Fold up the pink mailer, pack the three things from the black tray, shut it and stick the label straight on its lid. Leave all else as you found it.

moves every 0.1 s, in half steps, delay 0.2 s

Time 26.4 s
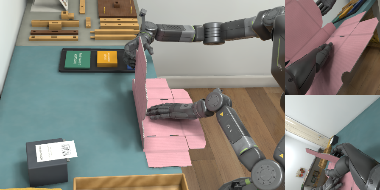C533 R504692614536489407410522463057t515511625i521583625m504583626r488584622l472585609e584700685 L539744573475596510589527463030t555396574i527357597m504346601r483356598l460376585e605724490

R480500527508498509500 L506500496m499515514r500503504
R502496501514494526500 L506488494496498488500i500502502m499516515
R511494493517492531500 L507478492497498490500
R511496493518492534500 L506472487499498496500i500499498r500498498
R510496495519492532500 L506468483500496500500i500497498m499509507r500496496e491486489
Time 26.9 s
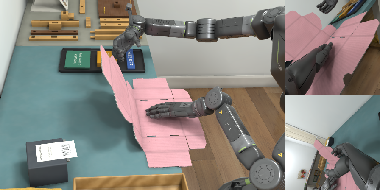C533 R497692623539497408410521462057t515511625i521583625m504583626r488584622l472585609e579696682 L539741573477597509590524463025t555396574i527359600m504353609r483359602l460376585e603723490

R510496495517492531500 L505466479502496505500m499504503
R510496495517492531500 L504464476503496510500i500499499m500492493
R510496495516492533500 L505466474505496510500m501488489
R512496496518492534500 L503466472504494512500i500500499m501488489
R512496496519492532500 L503468472504494512500i500501500
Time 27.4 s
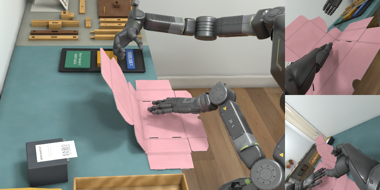C533 R499693623542523413410500456057t515511625i521583625m504583626r488584622l472585609e577694682 L540733567471595510589530467025t555396574i527358600m504354609r483355598l460376585e604721485

R510496495517492531500e499486508 L505468474504496512500i500501500m500496496
R510496495517492531500 L505468474504496512500i500496495
R510496495517492531500 L505470472502496511500m500499499
R513496494517492531500 L505468472502494511500
R513496494517492531500 L503468473504494512500
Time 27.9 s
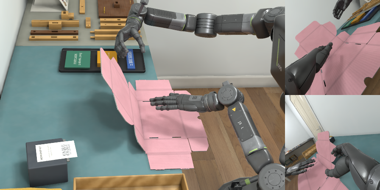C533 R502694622538549421416482448057t515511625i521583625m504583626r488584622l472585609e578691684 L540724561461591512587541472028t555396574i526360601m504347602r483355598l460376585e609720480

R513498494517492531500 L505468474504496512500
R513498494517492531500 L505468474504496512500i500501500
R510498495513492524500 L503476478503496510500
R505498498506496513500 L502488488i501497496
Li501495494
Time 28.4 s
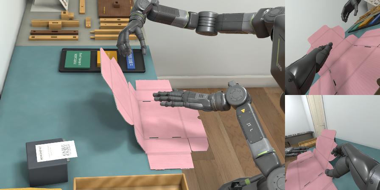C533 R504694621528567432426469440057t515511625i521583625m504583626r488584622l472585609e579690687 L541717555451586513583550477028t555396574i526361602m504346602r483355598l460376585e613719475

hold
R503498499
B496498501
B485492503
Li500501500 B472485505
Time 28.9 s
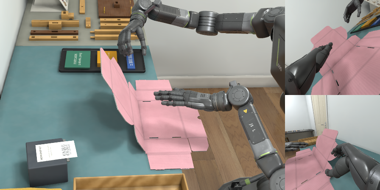C533 R504694621526569433428468438057t515511625i521583625m504583626r488584622l472585609e580690687 L541716554450586513583551478028t555396574i527359601m504346602r483355598l460376585e613719475

Li500497496 B463480506
B462480506
B472485505
B486493503
Li500501500
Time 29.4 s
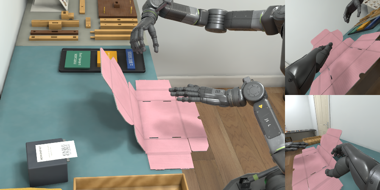C533 R521693631527569433430467437057t515511625i521583625m504583626r488584622l472585609e594690696 L559715564450586511583552479028t555396574i526359601m504346602r483355598l460376585e631719485

L491506490503500499500i500497496
L499500497e496496499
hold
hold
Li501497496
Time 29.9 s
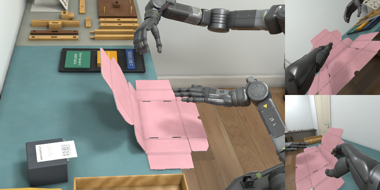C533 R519694629528569433429468437057t515511625i521583625m504583626r488584622l472585609e594690696 L557717562450586512584551480028t555396574i526360601m504346602r483355598l460376585e631718484

Li500501500
Li501497496
hold
hold
Lt502501500i500499498
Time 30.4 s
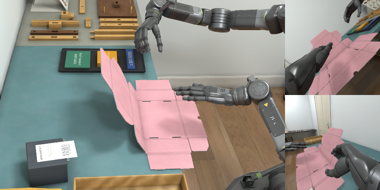C533 R520694629528569433429468437057t515511625i521583625m504583626r488584622l472585609e594690696 L558716563450586512583551480028t555396574i526360602m504346602r483355598l460376585e632718485

Lt517516509i498506506m500506505r500502502
Lt522544528i496519516m500520516r501509509l502502502
Lt503572543i496527519m500529519r503518514l505507508
Lt461588540i497520512m500532514r504523516l509513513
Lt445572522i498516507m500526508r503526514l509512511
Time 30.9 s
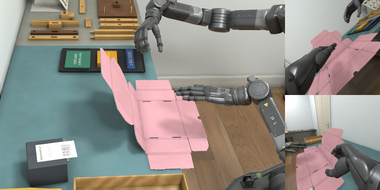C533 R520694629528569433429468437057t515511625i521583625m504583626r488584622l472585609e594690696 L558716563450586512583551480042t576424593i524373613m504360614r483361604l461379588e632718485

Lt455542505m500516504r502518509l505507506
Lt476519497i500504502r501511504l503505503
Lt491508498i500501501m500503500l502504503
Lt496504499
hold
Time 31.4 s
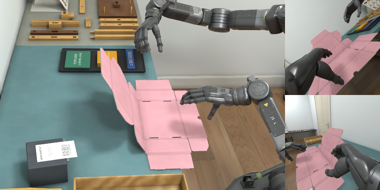C533 R520694629528569433429468437057t515511625i521583625m504583626r488584622l472585609e594690696 L558716563450586512583551480096t518510624i521393624m504393626r487392621l471395602e632718485

Ri500499500r500499500 L503500499t499494501i500502500m500502500r500503500l500501501
R503502486508492507500 L511510493502504507500t499488501i500507501m500507500r500508500l500505503
R505506468516484516500t500501500m500499500r500498500l500499500 L521524488504508512500t500485501i500511501m500512500r500513500l500508504
R507506456520478522500t500504499i500498500 L523538489502508511500i500514501m500512500r500513500l500508504
R507508456522478522500t500501500m500498500l500498500 L515544493i500513500m500512500r500513500l500509504
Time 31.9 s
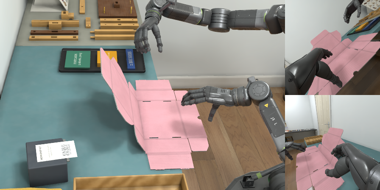C533 R520695627528574439435467431057t515511625i521582625m504583626r488583622l472585609e592690694 L560719562447583514581555478086t515503624i521402625m504401625r487402621l472401605e637719482

R505510460523478520500t500503499i500497500m500498499 L503546497i500510500m500511500r500506500l500509503
R504510459523478520500t500501500i500499500r500498500l500498500 L496542499t500508498i500492500m499494500r500492500l500501500
R504510457522478522500t500504500i500498500m500499500l500499500 L492526499t500510500i500487500m499488500r500489500l500490496
R506510458520478522500t499500500i500499500m500499500l500499500 L487508500502500501500t500501500i500496500m500497500r500499500l501497499
R508510458520478522500t500503500i500498500 L490498499t500501500i500499500m500498500r500499500l500496499
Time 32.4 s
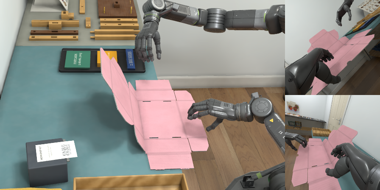C533 R521699616522589460457472414050t516515624i521579625m504580625r488580622l473582609e585687686 L560730561445582515579557477082t515502625i521405626m504405625r487404621l472406607e645722481

R508510458522478522500t499500500i500499500m500499500r500499500l500499500 L494498498m500501500
R507512456522478522500t500503500i500499500l500499500 L497500497t500501500m500499500r500498500l500498499
R507514454521478520500t500500501m500499500r500498500l500498500 L496500499t500499500m500501500r500501500l500501500
R507520448521478520500t500502500i500498500 L498500499t500497500r500502500
R507526441521476520500t500499500i500499500m500499500e479488457 L498500499t500486501i500506501m500504500r500503500l499500500
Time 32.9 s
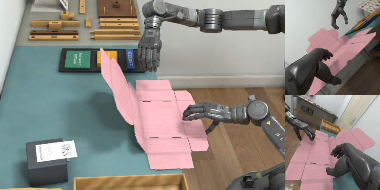C533 R522703606509598482480484403046t515517624i521578625m504579625r488579622l473581609e580684678 L558730561445582516579557477083t515502625i521404626m504405625r487404622l473406607e645722481

R507540430518476515500m500498500e476492445 L498500499t500498500i500502500m500503500l499498499
R505550424516476510500t500499500 L496500499t500499499i500502499m500503500r500503500l500499500
R504564425511480504500 L496500499i500500499m500502500l500499500
R502570437508486503500 L496498499t500498500i500503500m500503500r500504500l500501500
R503574461504492501500 L498498499t500494500m500502500
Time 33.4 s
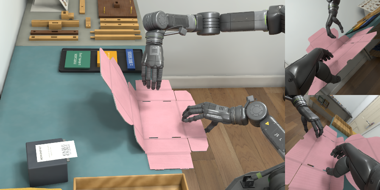C533 R523714590500600497501497400045t515517624i521577625m504577625r488578622l473580609e575684663 L557731560445582516579557477073t515497625i521408626m504409625r488408621l473408608e644722481

R503570484 L498500499t500485500i500507500m500504500r500504500l500502501
R503554499 Lt501474498i500513500m500507499
R501536503500500500500 L497500501t502467494i499519499m500511499r500503500l499500500
R497518503 L496500501t500509500i500499500m500501500l499499499
R490518505 L494500500t499515501i500497500m500502501r500506500l500506500
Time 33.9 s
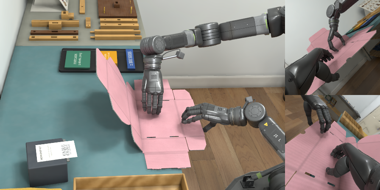C533 R523730582500600500506500400046t515516624i521577625m504577625r488578622l473580609e576690657 L556731560445582516579557477038t516474623i521423626m504418625r488413621l473412610e644721481

R483518507 L492500499t498523501i501493500m500498501r500502500l500500499
R480518508i500501501 L494500500t499514500m500499500l500501500
R485518507t495501500m499501501 L489490501t500503500i500498500r500499500l500499500e485490495
Rt494501500 L481476500t500496500
R494518506t493500500i499501500 L475456498
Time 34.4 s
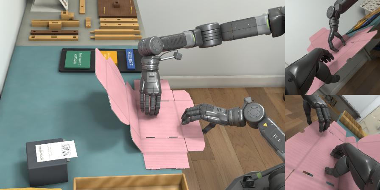C533 R520730582500600500507500400045t519517624i522577625m504577625r488578622l473580609e575689653 L555731560445582516579558478063t515496624i521418626m504417625r488416621l472414609e643721481

Ri499501500 L473436499t500494500
Rt493500500i499500500 L462430500t500492500
Rt492500500m501501500 L450434498t501490500
L438452496t501489500
Rt493500500i501500500 L427470496t501488500
